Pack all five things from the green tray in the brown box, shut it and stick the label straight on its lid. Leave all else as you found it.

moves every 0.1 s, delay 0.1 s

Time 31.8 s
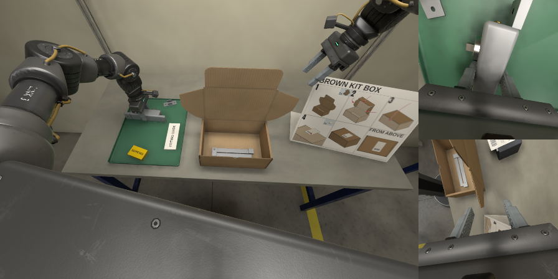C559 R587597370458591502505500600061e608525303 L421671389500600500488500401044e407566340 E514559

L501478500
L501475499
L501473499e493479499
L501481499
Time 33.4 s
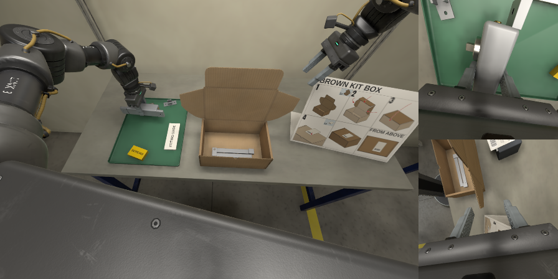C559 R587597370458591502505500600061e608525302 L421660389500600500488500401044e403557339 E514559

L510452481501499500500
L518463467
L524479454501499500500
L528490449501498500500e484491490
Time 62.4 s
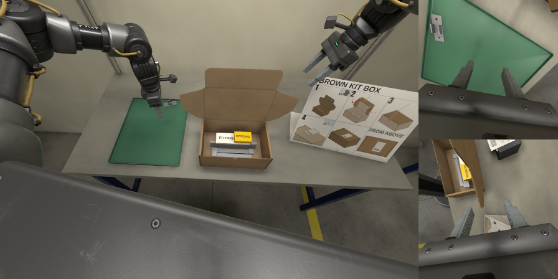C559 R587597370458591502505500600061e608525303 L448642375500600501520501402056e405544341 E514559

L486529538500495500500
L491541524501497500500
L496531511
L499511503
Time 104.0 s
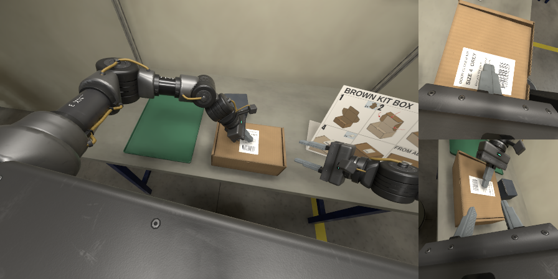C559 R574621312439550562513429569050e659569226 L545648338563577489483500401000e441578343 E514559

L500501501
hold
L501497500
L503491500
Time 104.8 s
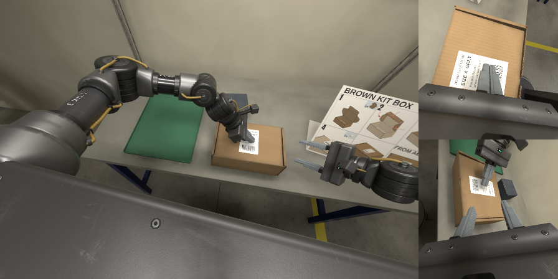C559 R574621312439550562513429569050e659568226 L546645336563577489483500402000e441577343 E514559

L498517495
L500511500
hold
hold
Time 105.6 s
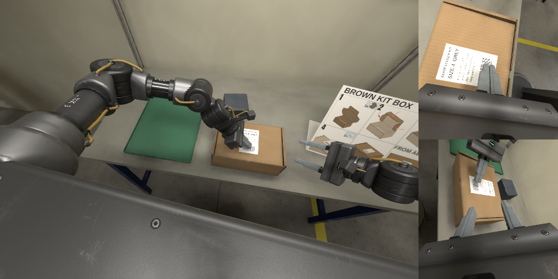C559 R574621312439550562513429569050e659568226 L541644329563577488482500402000e436577343 E514559

L460465507500500500540e459473501
L460466507500500500540e460473498
L461467507500500500530
L463468507
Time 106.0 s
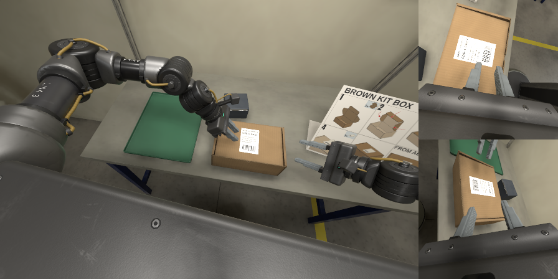C559 R574621312439550562513429569050e659568226 L525628333563577489483500402034e421565344 E514559

L476479505
L491493501499501500500
hold
hold
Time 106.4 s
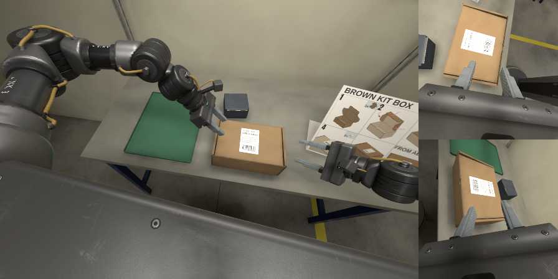C559 R574621312439550562513429569050e660568226 L515620334563577489482500402050e410559342 E514559

hold
hold
L498499500
L497499501
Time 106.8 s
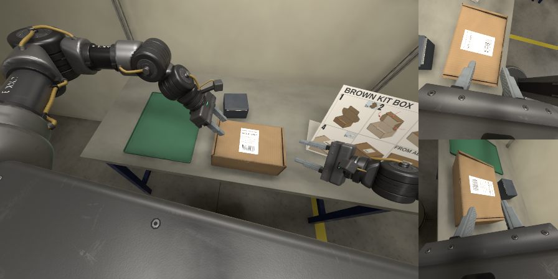C559 R574621312439550562513429569050e659568226 L515620334563577488482500402050e409559342 E514559

hold
hold
hold
hold
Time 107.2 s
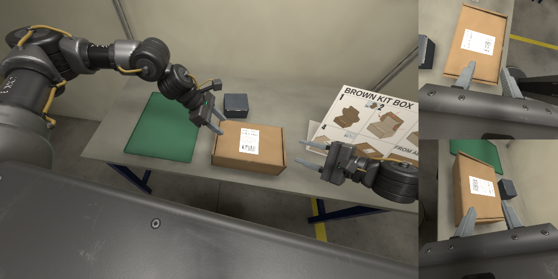C559 R574621312439550562513429569050e659568226 L514620335563577488482500402050e409558342 E514559

hold
hold
hold
hold
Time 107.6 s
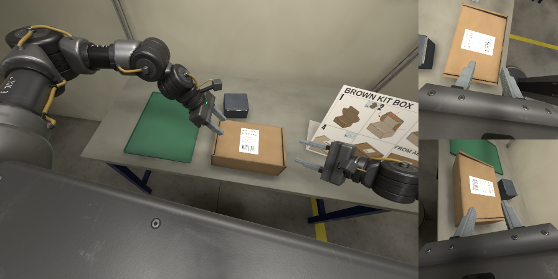C559 R574621312439550562513429569050e659568226 L514620335563577488482500402050e409558342 E514559

hold
hold
hold
hold
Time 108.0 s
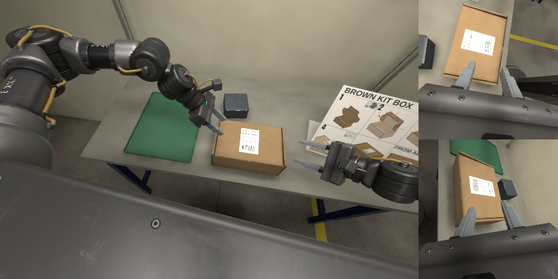C559 R574621312439550562513429569050e659568226 L514620335563577488482500402050e409558342 E514559

done
